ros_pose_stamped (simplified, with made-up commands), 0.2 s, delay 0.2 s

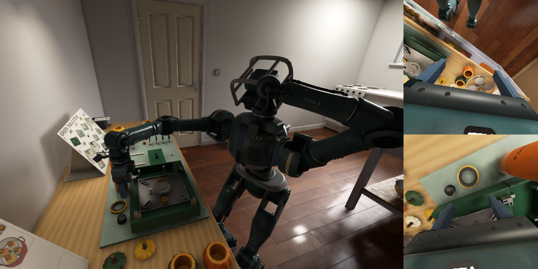R 612 -197 120, 0 0 -100, -52 -86 0, 79. L 308 171 327, 0 0 -100, 0 100 0, 110. Base. Camera 777 419 618, -62 -67 -42, -74 67 2
right_pose: {position: {x: 0.6122, y: -0.1971, z: 0.1197}, orientation: {x: -0.963, y: 0.268, z: 0.002, w: 0.001}}
right_gripper: {position: 0.0794}
left_pose: {position: {x: 0.3085, y: 0.1707, z: 0.3269}, orientation: {x: -0.001, y: 1.000, z: 0.000, w: 0.000}}
left_gripper: {position: 0.1100}
base: {forward: 0.0000, left: 0.0000, turn_left: 0.000}

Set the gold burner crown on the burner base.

right_pose: {position: {x: 0.6472, y: -0.2212, z: 0.0660}, orientation: {x: -0.949, y: 0.315, z: -0.002, w: 0.000}}
right_gripper: {position: 0.0804}
left_pose: {position: {x: 0.3086, y: 0.1708, z: 0.3268}, orientation: {x: -0.001, y: 1.000, z: -0.001, w: 0.000}}
